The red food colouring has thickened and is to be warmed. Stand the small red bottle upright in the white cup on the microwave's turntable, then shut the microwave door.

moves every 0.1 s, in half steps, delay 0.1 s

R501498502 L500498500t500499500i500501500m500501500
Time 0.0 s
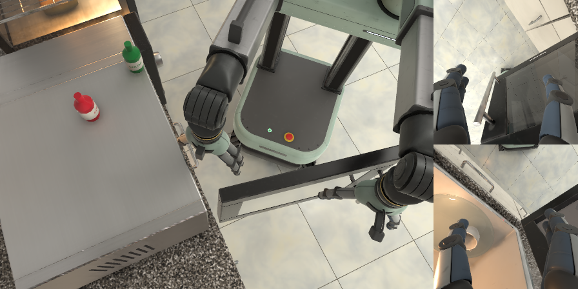C570 R494693308500600500594500465126t500425646i512574647m488574647e503637331 L574688278500600500406500535126t500575645i512426647m488426647e582632301

R500508513500502500500 L493488492497502503500t500488500i500512500m500512500
R502522531500506500500 L480474477493508511500i500512500m500512500
R501544556500510500500 L465454463487514519500t500490500i500511500m500511500
R502560579500514500500 L451438453483518525500t500493500i500511500m500511500
R500572592501516502500 L440426450480522528500t500494500i500511500m500511500
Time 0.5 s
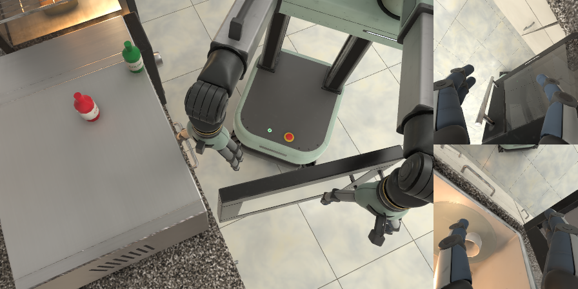C570 R494697313500600500592500462126t500425646i512574647m488574647e503640335 L570683274494600496408496540106t500562646i512440647m488440647e582630300

R498580599501516502500 L433422454476524531500t500494500i500511500m500511500
R495582602501518502500 L429424464476524531500t500494500i500511500m500511500
R495584602500518500500 L426428473474526529500t500493500i500511500m500511500
R493584603500518500500 L426432484474526529500t500492500i500510500m500510500
R493584601500518500500 L422436494474526529500t500491500i500505500m500505500
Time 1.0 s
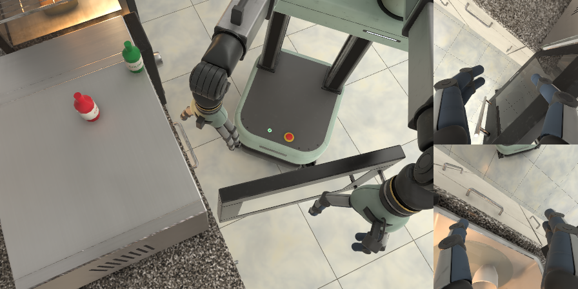C570 R494715334499600500587501450126t500425646i512574647m488574647e505654355 L555668265471594483419485557079t500552646i512457647m488457647e581619298

R490584600500516500500 L421442502474526529500t500491500i500504500m500504500
R488586599500516500500 L420450511475528527500t500491500
R483586596500516500500 L418456520473528526500t500499499i500504499m500504499
R478588593500516500500 L415462530473528526500t500488498i500512498m500512498
R473590591502516499500 L415466536473528526500t500495499i500503499m500503499
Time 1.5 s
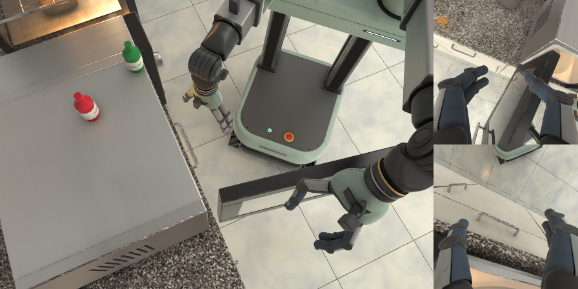C570 R491733355499600500580500440126t500425646i512574647m488574647e504669375 L537656266449582474435483574062t500542646i512463646m488463646e578615303

R470590590502516499500 L413472543472528524500t500499500i500497500m500497500
R468592588502514499500 L412476547472528524500i500494501m500494501
R465590587500514500500 L411480550472528524500
R464592585500514500500 L410480554472528524500
R462590584500514500500 L409482557472528524500i500499500m500499500
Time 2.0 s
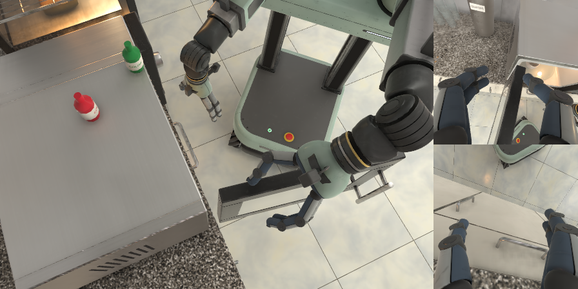C570 R484753374500600500573500432126t500425646i512574647m488574647e500684391 L518651276430566471454490588059t500539645i512463647m488463647e572618313

R463588581500514500500 L408484559471530522500
R466582576501512502500 L408488559471530522500
R472570564501510502500 L406488562469528522500
R478552549501508502500 L405488564470528524500
R485532532 L405488564470528524500
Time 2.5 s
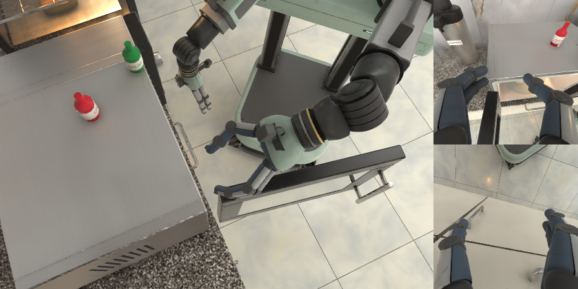C570 R477771390500600500567500425126t500425646i512574647m488574647e495698404 L498647289416548476475504597060t500539645i512462647m488462647e564625322

L406490566471528522500
L404490567471528522500
R500500500 L402490567471528522500
L402490567469528522500
L401490570469528522500
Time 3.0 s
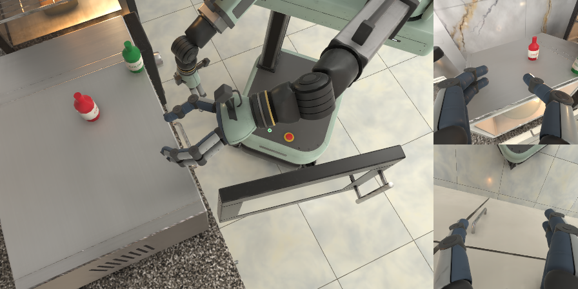C570 R476774393500600500565500424126t500425646i512574647m488574647e493702408 L477645303405529486493523597060t500539645i512462646m488462647e552633330

L404490567471528522500
L409490563473526519500
L424492552476522516500
L442494542482516514500
L464494526489510510500
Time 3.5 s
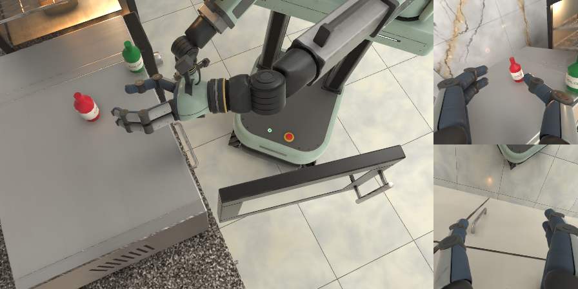C570 R476774393500600500565500424126t500425646i512574647m488574647e493702407 L458643317401514500505542591060t500539645i512462647m488462647e537639334

hold
L495498504
hold
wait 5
R502496499 L502496499
L504496499
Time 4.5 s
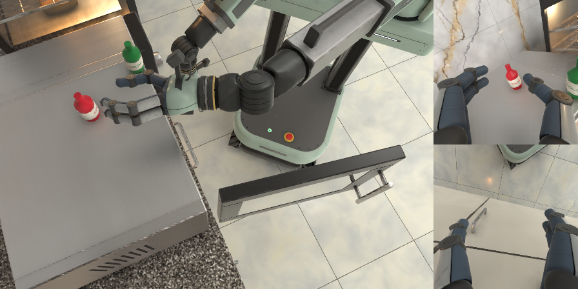C570 R476774393500600500565500424126t500425646i512574647m488574647e493702407 L454643319401510503507545589060t500539645i512462646m488462646e533641335

hold
hold
hold
L478508503t500493500i500507500m500507500
L454516508t500488500i500512500m500512500
L430520510t500488500i500512500m500512500
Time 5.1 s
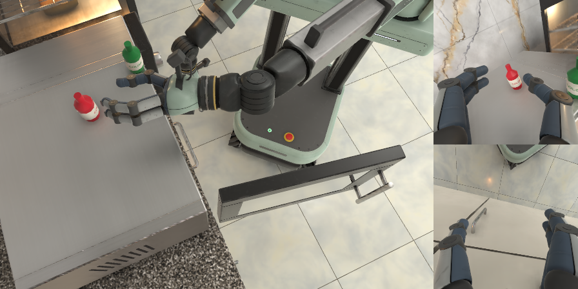C570 R476774393500600500565500424126t500425646i512574647m488574647e493702407 L454643319401510502507545589058t500538645i512463647m488463647e533641335

L421516509498500501500t500496499i500503499m500503499
L426508505t500486496i500511497m500511497
L438504503t500495499i500504499m500504499
L463500502t500488497i500510498m500510498
Lt500505502i500498502m500498502
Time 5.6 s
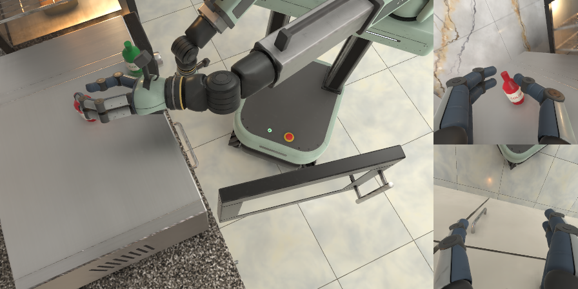C570 R476774392500600500565500424126t500425646i512574647m488574647e493702407 L439646321401510503507546589026t500521643i512478645m488478645e519643335

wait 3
Li500499500m500499500
hold
hold
Lt500496500i500505500m500505500
hold
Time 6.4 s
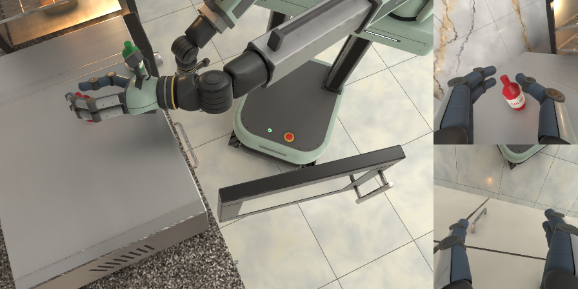C570 R476774393500600500565500424126t500425646i512574647m488574647e493702407 L437646321401510502507546589033t500526645i512476647m488476647e517643335

Lt500496500i500505500m500505500
Lt500496500i500505500m500505500
Lt500496500i500505500m500505500
Lt500496500i500505500m500505500
Lt500496500i500505500m500505500
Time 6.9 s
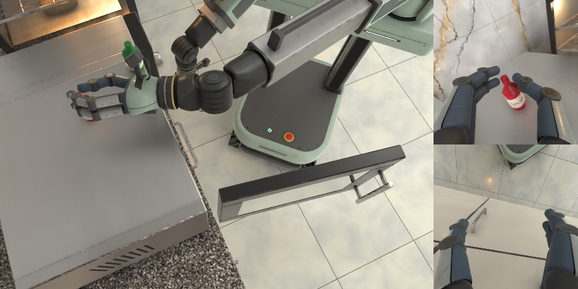C570 R476774393500600500565500424126t500425646i512574647m488574647e493702407 L437646321401510502507546589019t500519645i512483647m488483647e517643335

Lt500496500i500505500m500505500
Lt500496500i500505500m500505500
Lt500496501i500505500m500506500
Lt500501501i500506500m500501500
Lt500501500i500506500
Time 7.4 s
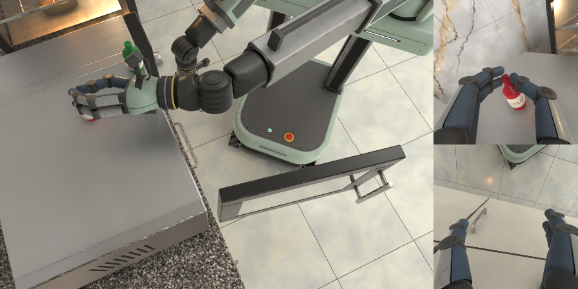C570 R476774393500600500565500424126t500425646i512574647m488574647e493702407 L437646321401510502507546589008t500515646i512490647m488488648e517643335

Lt500495498i500502499m500505498
Lt500490496i500503497m500508497
Lt500487495i500505497m500511496
hold
Lt500490496m500512495
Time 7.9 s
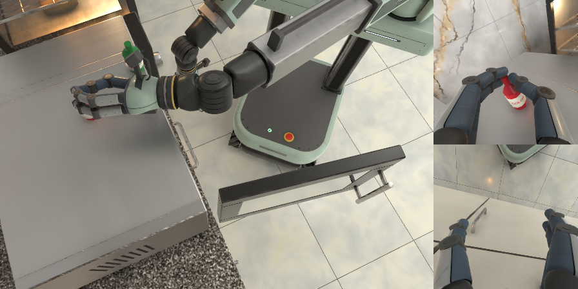C570 R476774393500600500565500424126t500425646i512574647m488574647e493702407 L437646321401510502507546589003t500512645i512497645m488489647e517643335

hold
Lt500492496m500513494
hold
hold
L515480499500498500500
L534462502499496498500
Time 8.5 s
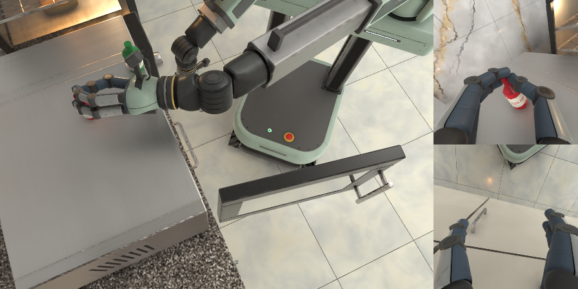C570 R476774393500600500565500424126t500425646i512574647m488574647e493702407 L437646321401510502507546589000t500511645i512499644m488488647e517643335

L568450503499494498500
L599452506499490496500
L623466509501488496500
L635480509501486496500
L640496509501486496500
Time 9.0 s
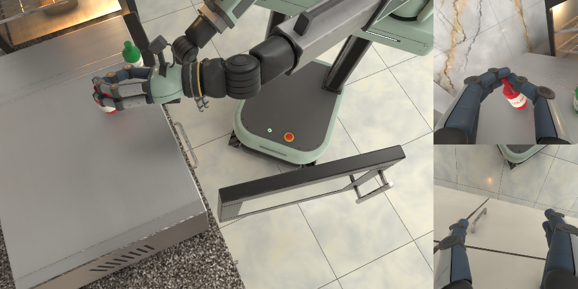C570 R476774393500600500565500424126t500425646i512574647m488574647e493702407 L451638322401512497503546589000t500511645i512499644m488488647e530636339

L640512505499486498500
L632534499499486498500
L618560489497484499500
L594586478497484499500
L569606467498484501500
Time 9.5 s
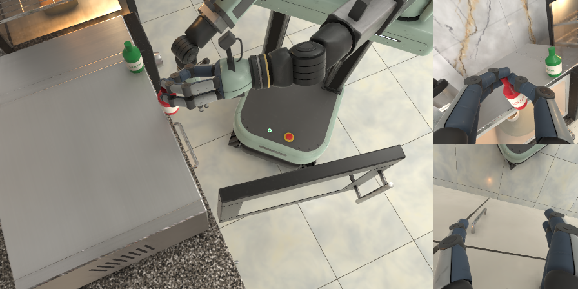C570 R476774393500600500565500424126t500425646i512574647m488574647e493702407 L479642322402514487495546589000t500511645i512499644m488488647e556640348

L546622460498484501500
L530628457499484503500
L519632454498484501500
L514630453498484501500
L511626455498484501500
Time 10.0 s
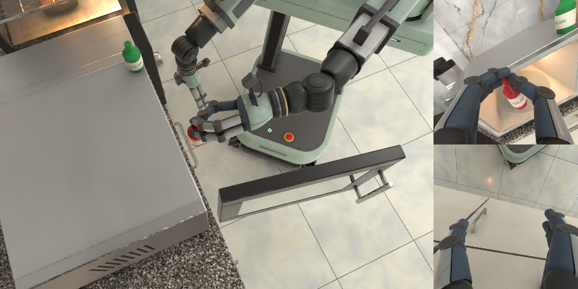C570 R476774393500600500565500424126t500425646i512574647m488574647e493702407 L490667314404512475484547587000t500511645i512499644m488488647e564661348

L507616458498486501500
L506594467498488501500
L505568475
L504538486499494498500
hold
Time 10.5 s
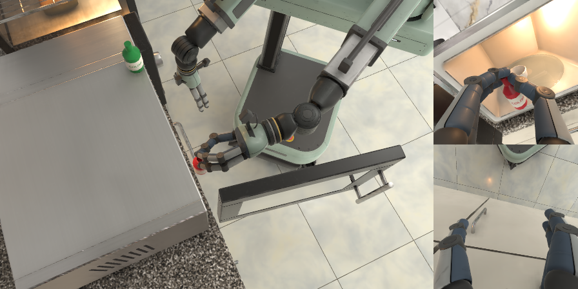C570 R476774392500600500565500424126t500425646i512574647m488574647e493702407 L491690305407511466476548584000t500511645i512499644m488488647e564680345

hold
L500500500
Lt500492497m500514494
hold
hold
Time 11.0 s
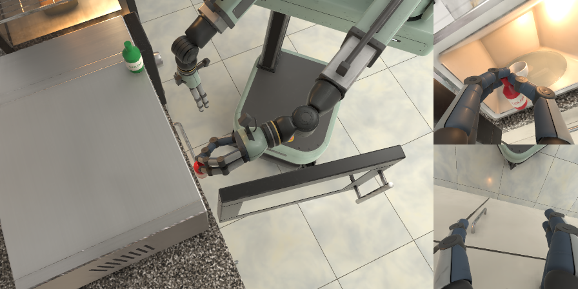C570 R476774393500600500565500424126t500425646i512574647m488574647e493702407 L491692305407512465475549584000t500512645i512499644m488488647e564681345

L475494495498502507500
L447492492495502512500
L413490486494504519500
L396490483492504521500
L393492482491504524500
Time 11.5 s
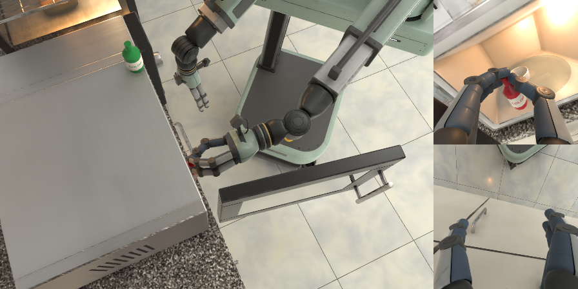C570 R476774393500600500565500424126t500425646i512574647m488574647e493702407 L484691304406506466473549583001t500512645i512499644m488489647e558683343

L400492482493502523500
L415494483494502521500
L427496484495500516500
L444502484
L453510486499500503500
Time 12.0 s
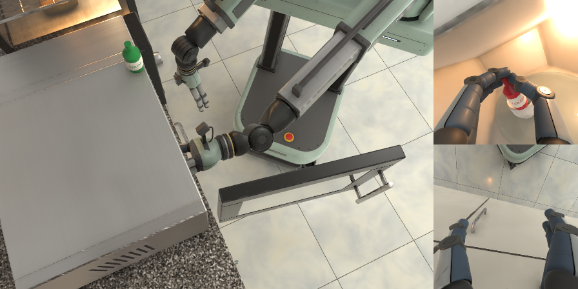C570 R476774392500600500565500424126t500425646i512574647m488574647e493702407 L464690300406490468467548581001t500512645i512499644m488489647e539691337

L467516490502500493500
L476522491504500486500
L483528493506500481500
L486532494508500479500
L487534494508500479500
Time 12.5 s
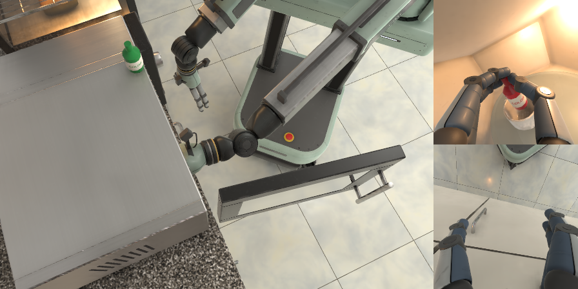C570 R476774393500600500565500424126t500425646i512574647m488574647e493702407 L456694298406495468469549582001t500512645i512499644m488489647e532692334

L490532495508500479500
L491530497506500481500
L492526496504500486500
L495524497
L499522498501500496500
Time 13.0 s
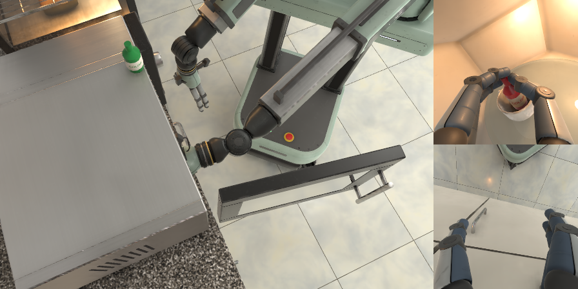C570 R476774393500600500565500424126t500425646i512574647m488574647e493702407 L454701297406510468476549584001t500512645i512499644m488489647e529691333

L501516502
L503508501
hold
hold
hold
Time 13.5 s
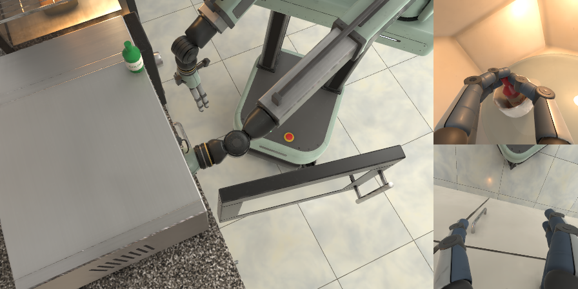C570 R476774393500600500565500424126t500425646i512574647m488574647e493702407 L453704297406512468477549584001t500512645i512499644m488489647e529692333

Lt500494498m500511495
Lt500498500m500504499
Lt500501500i500499500m500499500
Lt500503500i500496500m500497500
Lt500505499i500494500m500495499
Lt500514500i500482502m500488499
L500498500t500511500i500482502m500490499
Lt500506500i500486502m500494499
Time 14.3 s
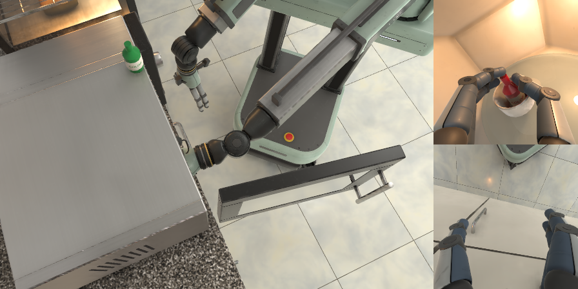C570 R476774393500600500565500424126t500425646i512574647m488574647e493702407 L453705297406512468477549584021t500522645i512488645m488480647e529693333

Li500492501m500499500
Lt500499500
L504496501
L523488507
L547480514
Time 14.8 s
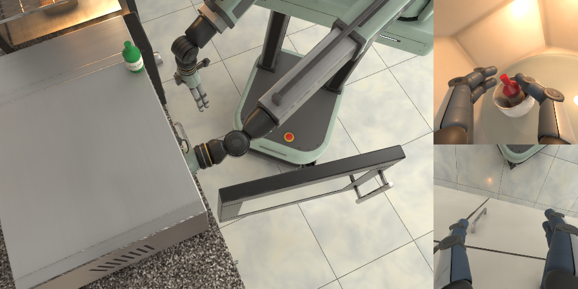C570 R476774393500600500565500424126t500425646i512574647m488574647e493702407 L454705297406512468477549584030t500524645i512478646m488477647e529693333

L568474522499502498500
L582470526501504496500
L597458527499506485500
L609446530497510478500
L614432528497512472500
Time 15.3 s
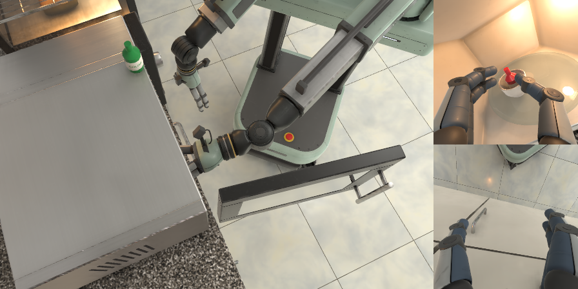C570 R476774393500600500565500424126t500425646i512574647m488574647e493702407 L469698302406516470481550585030t500524645i512477646m488477647e542687337

L615424524496512468500
L611414517497512465500
L606408510498510463500
L600402503498510463500
L597398496500510462500
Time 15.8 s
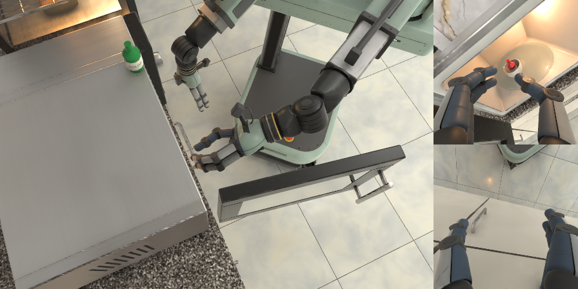C570 R476774393500600500565500424126t500425646i512574647m488574647e493702407 L492682306410537477501554584030t500524645i512477646m488477647e561663340

L594394486500510462500
L593394476502510460500
L593402462502508460500
L595412450503508457500
L597426435503508457500
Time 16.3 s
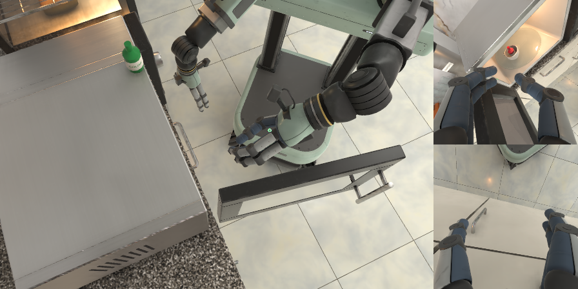C570 R476774393500600500565500424126t500425646i512574647m488574647e493702407 L513662302423561483522551583030t500524645i512477646m488477647e572634334

L599440424505508456500
L601460415507508456500
L602476412509508455500
L601496415509508455500
L601514421508506453500
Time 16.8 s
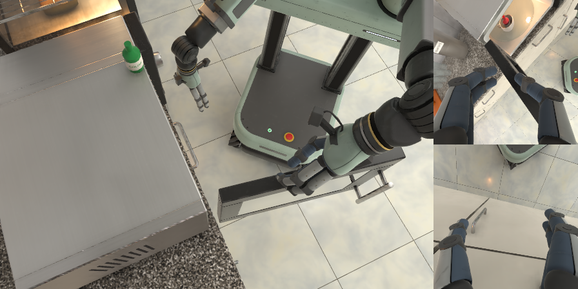C570 R476774393500600500565500424126t500425646i512574647m488574647e493702407 L534652286446583490541537583030t500524645i512477646m488477647e577613315

L596542433508506453500
L591566450508504453500
L580584468509504455500
L568588482508504460500
L552578492507502468500
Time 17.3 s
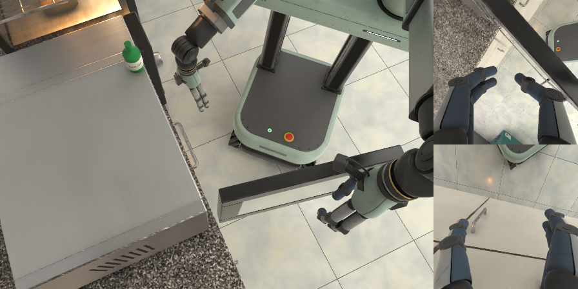C570 R476774392500600500565500424126t500425646i512574647m488574647e493702407 L554664274475597497553516583030t500524645i512477646m488477647e578612298

L537560497505502475500
L521534500
hold
hold
hold
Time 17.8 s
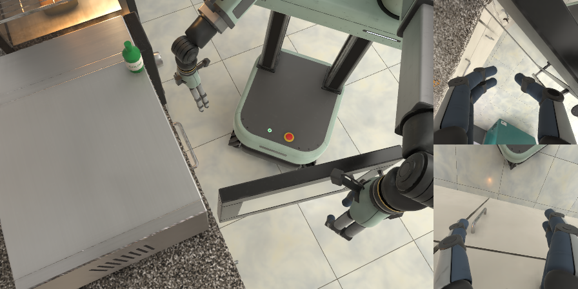C570 R476774392500600500565500424126t500425646i512574647m488574647e493702407 L560674273488599500556507583030t500524645i512477646m488477647e577621296

hold
hold
L498498501
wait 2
L496500520502498499500
L494502540504496499500
L493500557506492498500
L493500563506490498500
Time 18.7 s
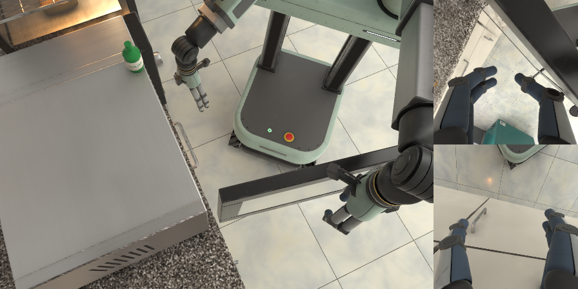C570 R476774392500600500565500424126t500425646i512574647m488574647e493702407 L559674277489599501555506584030t500524645i512477646m488477647e576621298

L491498568508486499500
L486500574511482501500
L480498586513478502500
L474498595516474503500
L462498605517472507500
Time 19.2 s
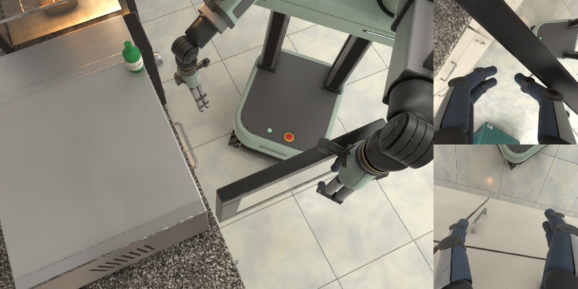C570 R476774392500600500565500424126t500425646i512574647m488574647e493702407 L557674293488599506544500590030t500524645i512477646m488477647e574622309

L453498608518470509500
L442500607516468512500
L435500603514468512500
L426500597513468515500
L420498591511468515500
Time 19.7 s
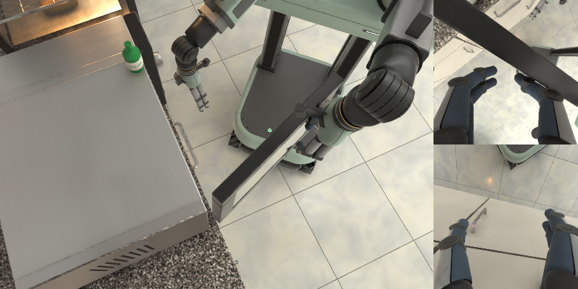C570 R476774393500600500565500424126t500425646i512574647m488574647e493702407 L545674315479597513523491597030t500524645i512477646m488477647e571623326

L412498585510468518500
L406498579506468519500
L401500570503468522500
L396500563501468523500
L391500554497468524500
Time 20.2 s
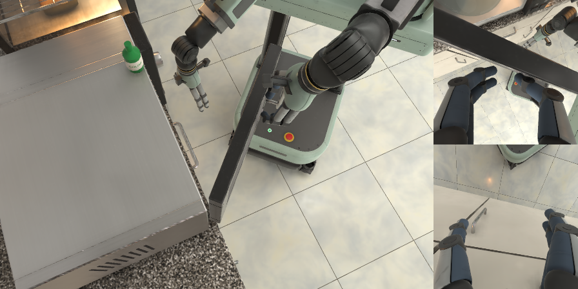C570 R476774393500600500565500424126t500425646i512574647m488574647e493702407 L526674332464593512501488599030t500524645i512477646m488477647e563626342

L389500546495468525500
L388500536491468524500
L391500527491468524500
L399498518488470521500
L409498511487474519500
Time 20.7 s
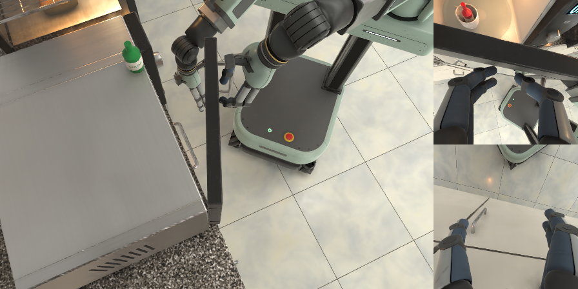C570 R476774393500600500565500424126t500425646i512574647m488574647e493702407 L502675341448585497480491598030t500524645i512477646m488477647e553630357

L420498507488478516500
L431500501490480514500
L442500498489484512500
L450498495490486509500
L456498495490488507500
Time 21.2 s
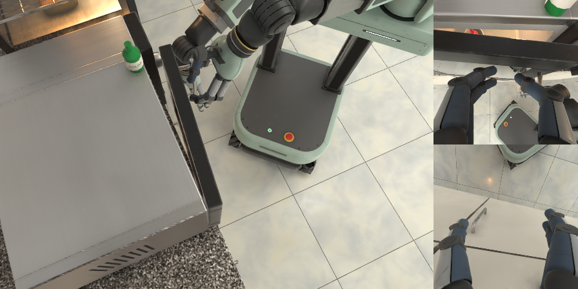C570 R476774393500600500565500424126t500425646i512574647m488574647e493702407 L486675341441579482466496594030t500524645i512477646m488477647e542633365

L461498496492488507500
L464500493493490504500
L465500490495494504500
L460498488497498503500
L460498486i500500502
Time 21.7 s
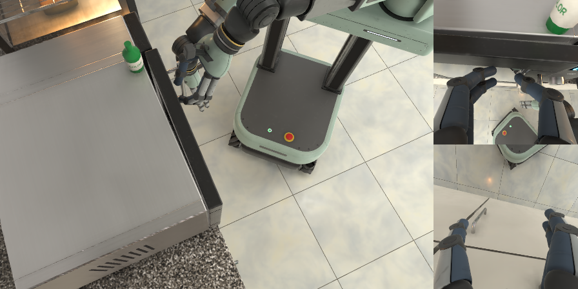C570 R476773393499600500565500424126t500425646i512574647m488574647e493702407 L480675340441576473458499591030t500524645i512477645m488477647e536635369

L465496488499502503500i500501502
R497502499 L470496491
hold
Li500501503
hold
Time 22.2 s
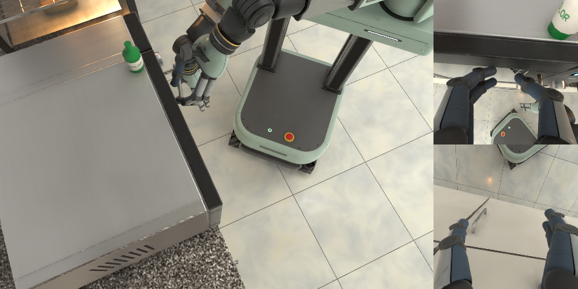C570 R477773393499600500565500424126t500425646i512574647m488574647e493702407 L479675340441576472456499590030t500524645i512477645m488477647e534635369

hold
L486486494t500513500i500486503m500487500
L503472497t500525500i500469502m500475500
L527454500t500533501i500455500m500466500
L551444502t500538500i500438492m500462500
L573440510t500527500i500456490m500471499
